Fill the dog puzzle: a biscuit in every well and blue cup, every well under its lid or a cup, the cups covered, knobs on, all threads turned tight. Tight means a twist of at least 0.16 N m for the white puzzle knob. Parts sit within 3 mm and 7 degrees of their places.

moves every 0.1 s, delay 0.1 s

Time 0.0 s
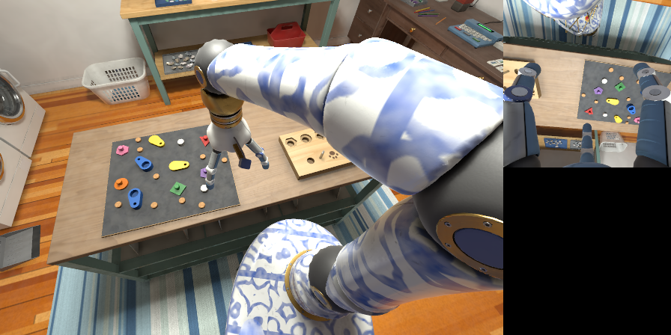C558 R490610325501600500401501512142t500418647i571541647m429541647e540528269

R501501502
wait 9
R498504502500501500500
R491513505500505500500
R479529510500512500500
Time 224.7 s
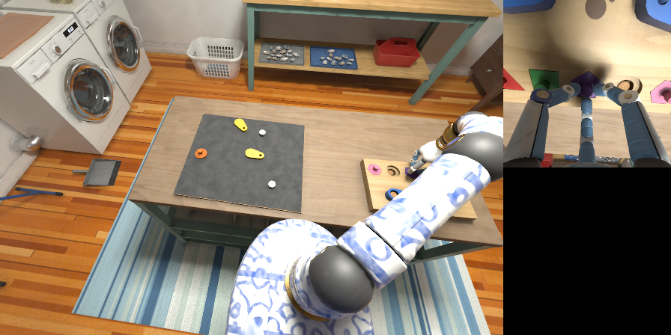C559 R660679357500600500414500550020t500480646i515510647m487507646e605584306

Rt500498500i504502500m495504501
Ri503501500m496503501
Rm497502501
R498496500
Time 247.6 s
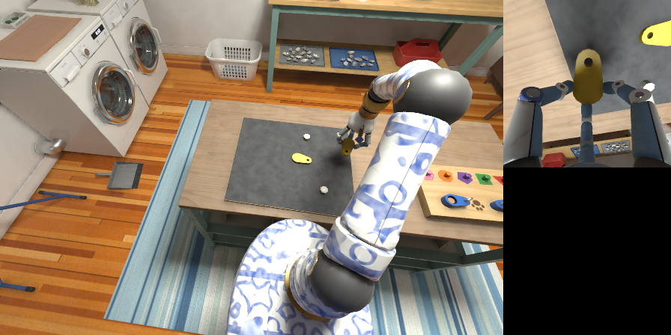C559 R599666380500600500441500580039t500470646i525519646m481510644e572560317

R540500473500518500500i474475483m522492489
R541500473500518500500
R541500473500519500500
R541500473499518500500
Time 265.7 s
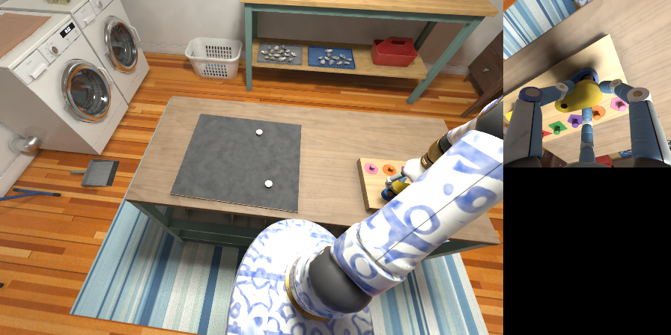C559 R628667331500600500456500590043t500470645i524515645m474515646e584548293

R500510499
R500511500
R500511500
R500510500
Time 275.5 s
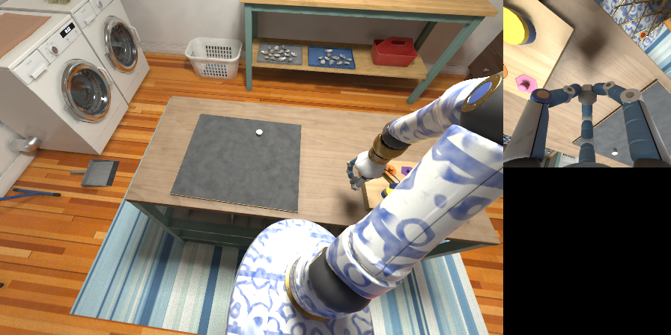C559 R597664336499600500400499493022t500482646i517508645m483510646e574541289

R555500493500482499500
R555500493500482499500i481492490
R554501493500482499500
R553502493500483499500
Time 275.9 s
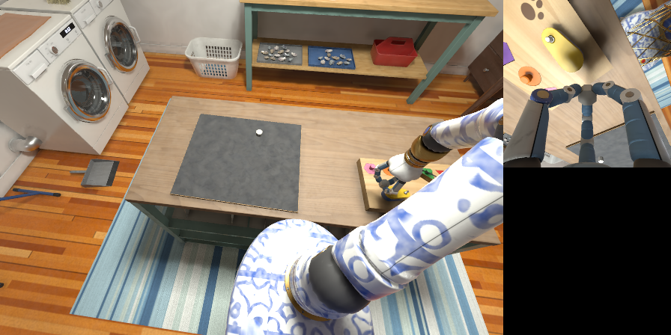C559 R621664333499600500406499466022t500482646i517508645m483510646e587547286

R544504494500486499500
R531505496500490499500i481493490m519488489
R516504498501494499500
R505502500
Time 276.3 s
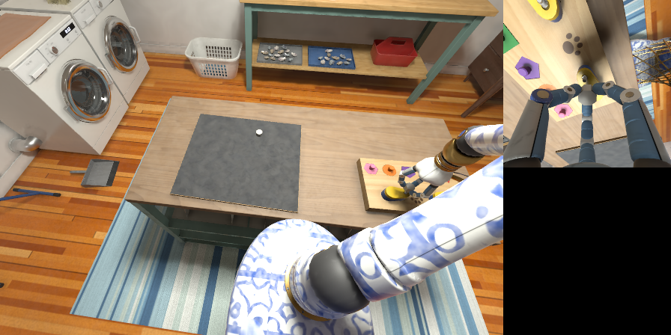C559 R638665330499600500414499449022t500482646i517508645m483510646e595552284

R500501500500500499500
hold
Ri481494490
R501503500
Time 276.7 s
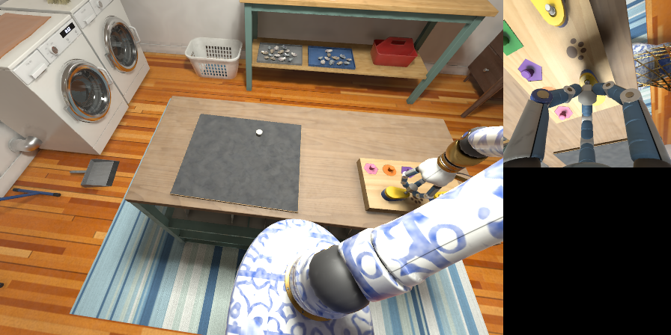C559 R639665330500600500414500449022t500482646i517508645m483510646e595552284

R502505500
R502506500t500511495i484495493m516490491
R501505500t500509496i487497495m513491493
R500506500m514491493
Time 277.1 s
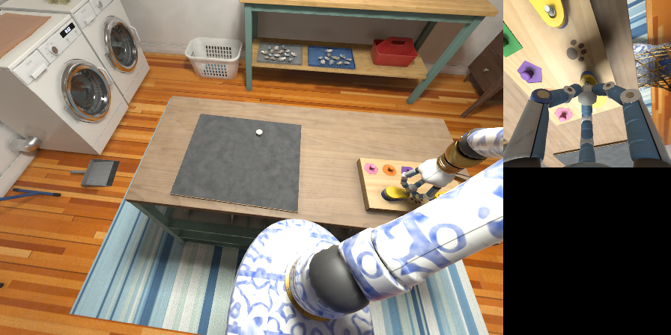C559 R639666330500600500414500449022t500482645i516509645m482510646e596553284

R500507500m515491492
R500508500m516491492
R500508500
R500507500
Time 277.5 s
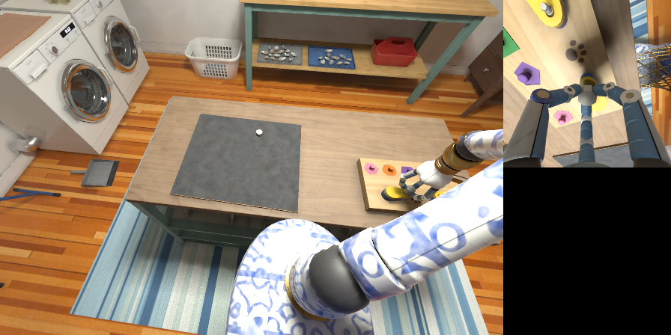C559 R639669330500600500414500449023t500482645i516510645m481510646e597555285

R500506500
R500504500
Rm516492492
Rt500510496i485494493m518490491
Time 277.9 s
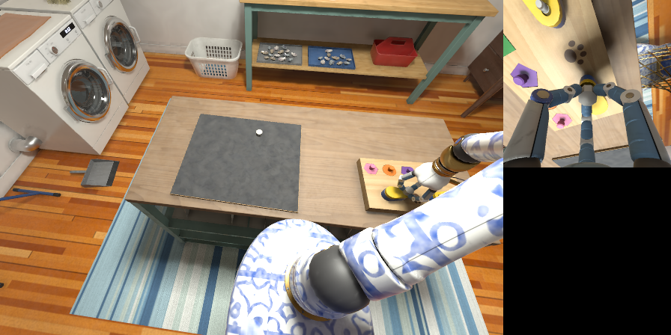C559 R640671330500600500414500449023t500482645i516510646m481510646e598555286

Rt500512495i484493492m520489489
R500502500500504500500t499513494i482492491m522488488
R500502500500522500500
R500502500500541500500
R500502501500550500500i481493490m521488488
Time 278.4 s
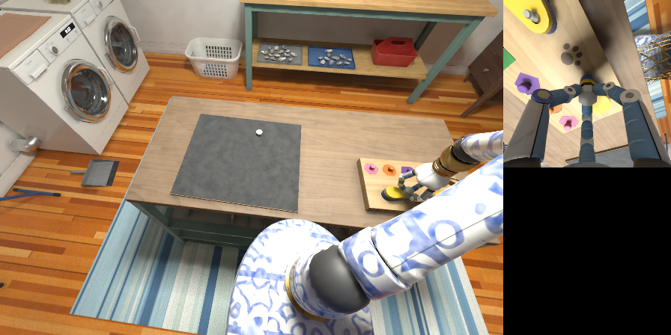C559 R640671330500600500402500478022t500482645i516510646m482511646e596555288

R500502501500552500500
R500502501500553501500
R500502501500552501500
R500502502500552500500
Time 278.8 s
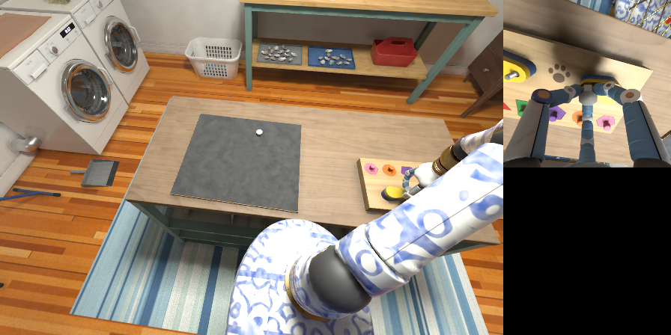C559 R639671330499600500410499545022t500483645i517510646m483511646e593554292

R501502502500553500500e487499516
R501502502500553500500
R501502502500552500500
R501502502500552501500t499513494i479495490m520487488
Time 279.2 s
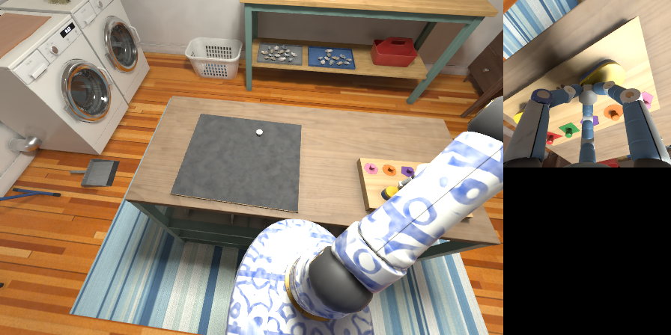C559 R639671330500600500468500595022t500482646i518509646m483511646e589554298

R502503502500552501500
R502503501500552500500
R502502501500552500500
R502503501500553500500
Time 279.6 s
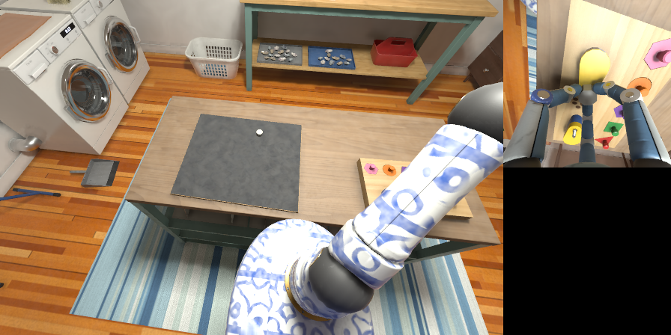C559 R639671330499600500544501590022t500482646i518509646m483510646e585555303

R502503501500553500500i479497490m519487488
R502503501500553500500
R503503500500552500500
R503503500500552500500
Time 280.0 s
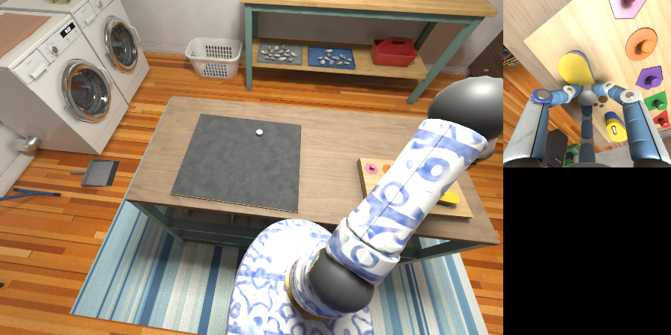C559 R639671330499600500595501532022t500482646i517509645m483510646e581557309

R502503500500552500500e488507515
R502503499500552500500
R502503499500553500500
R502503499500553500500
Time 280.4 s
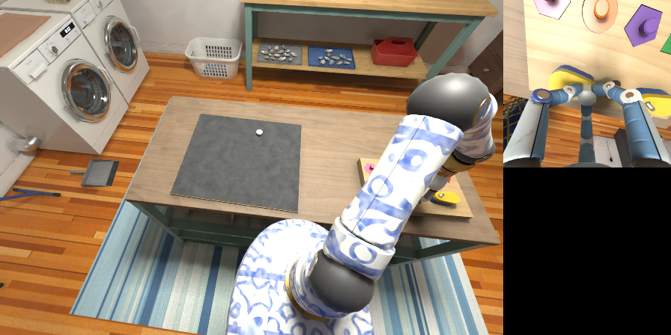C559 R639671330499600500590501456022t500481646i516509645m482509646e577560315

R502503499500552500500
R501503499499552500500
R501503498499553500500
R501503498500552500500t499513494i482496492m521489488
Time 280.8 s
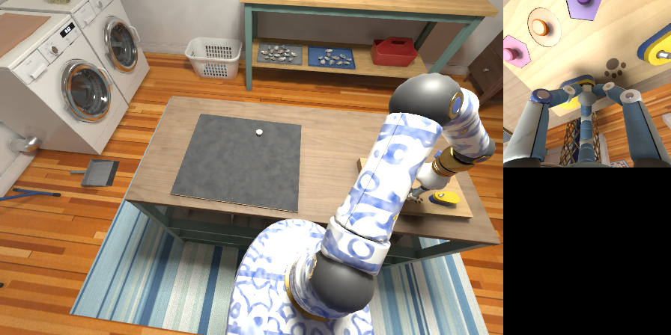C559 R640671330500600500523500403022t500482646i516510645m481509646e572565321

R500504499500552500500
R500504499499553500500e490513514
R500504499499552501500e490514514
R500504499500552501500e492513511
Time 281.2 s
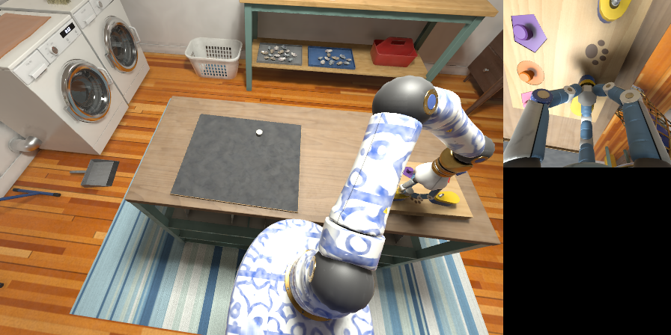C559 R640671330500600500456500410022t500482646i516510645m481509646e569569325

R500504499500549500500e492512509
R500503500500530500500
R499503500500511500500t499512494i482494491m522489488
hold
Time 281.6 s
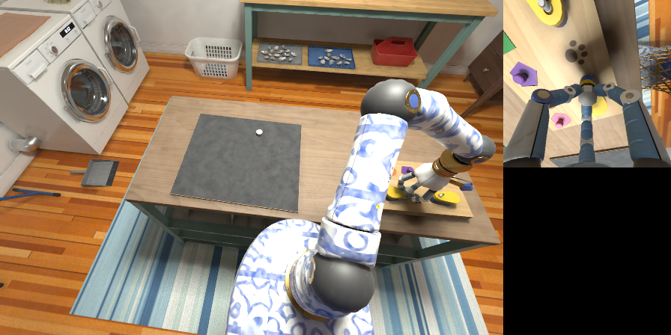C559 R640671330500600501415501448022t500482645i516510645m481510646e566573329

hold
Rt499509496i486496494m517492492
Rt500503499i495498499m506497498
Rt500499500i501500500m499500500
R500504500t500499500i501501500
Rt500498500i501501500m499501500
Rt500498500i501501500m498501500
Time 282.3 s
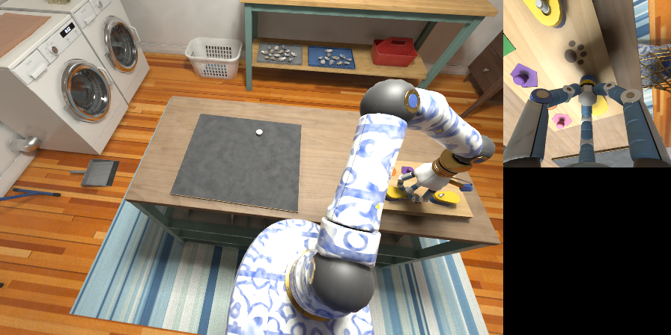C559 R640671330500600501414501448026t500480646i518511646m480511646e566573329

Rt500495500i504502500m496502500
Rt500495500i505503500m497502500
Rt500496500i504502500
Rm500501500
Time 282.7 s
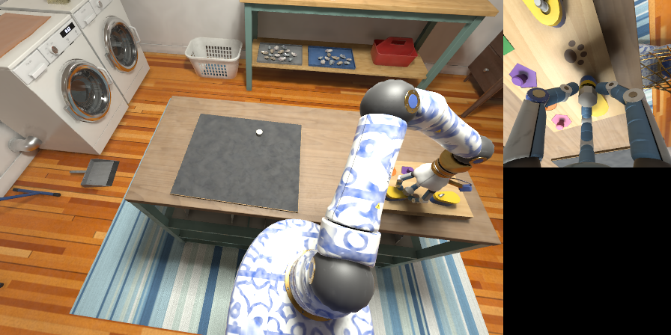C559 R640671330500600501415501448035t500475646i522513646m477513646e566574329

R500501500500496500500t500498500
R500501500500478500500
R500501500500458500500
R500501500500448500500
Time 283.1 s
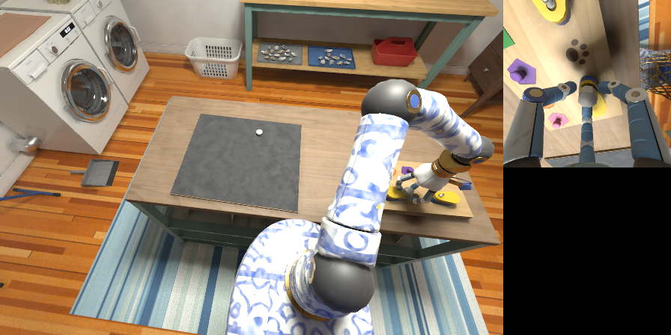C559 R640671330500600501429500430038t500473646i523514646m477513646e568571327

R500500500500447499500
R500500500500446499500
R500501500500447500500e506488490
R500501500500447500500
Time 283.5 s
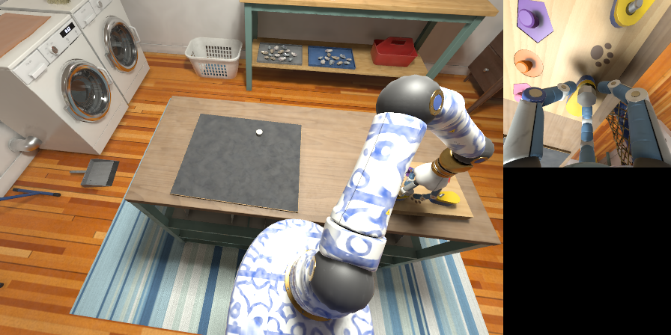C559 R640671330500600500502500400038t500473646i523514646m477514646e571566323

R500501500500447500500
R500500500500446500500
R500501500501447499500
R500501500501447500500
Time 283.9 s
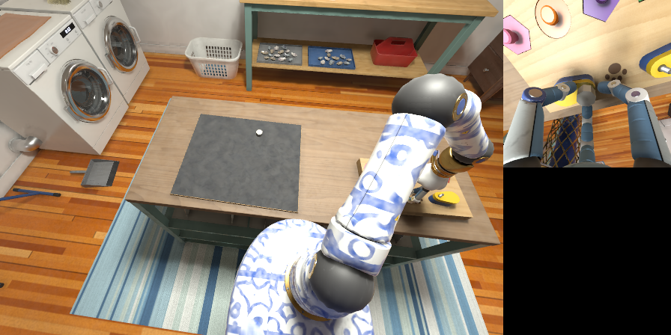C559 R640672330499600500566500425038t500473646i523514646m477514646e574563319

R500500500500447500500
R500501500500447499500
R500501500500447500500
R500501500500447500500
